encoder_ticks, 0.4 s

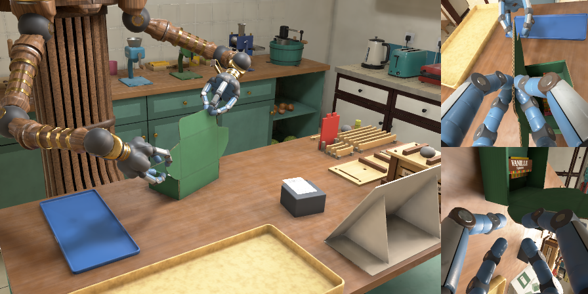R joints 50 54 -66 73 102 -88 -34, 746 -207 170, -6 82 -58, 67 46 58, 40, tips 0 -30 179, 29 0 179, 0 29 179, -29 0 179. L joints 59 66 -85 105 106 -51 73, 711 76 296, 19 -85 -49, -81 -42 41, 1, tips 0 10 178, 12 -1 178, 0 -11 178, -10 1 178. Torso joints 369. Base. Camera 1764 -1063 807, -61 69 -39, 75 67 2
2612,2659,1294,2883,3211,1051,1664,40,0,-30,179,29,0,179,0,29,179,-29,0,179,2717,2796,1081,3248,3252,1465,2884,1,0,10,178,12,-1,178,0,-11,178,-10,1,178,369,0,0,2048

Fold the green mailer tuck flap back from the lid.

2610,2660,1294,2880,3211,1051,1663,40,0,-29,179,29,0,179,0,30,179,-30,0,179,2797,2743,1027,3356,3114,1562,2798,0,0,-17,157,-26,3,147,-3,27,149,30,0,146,369,0,0,2048
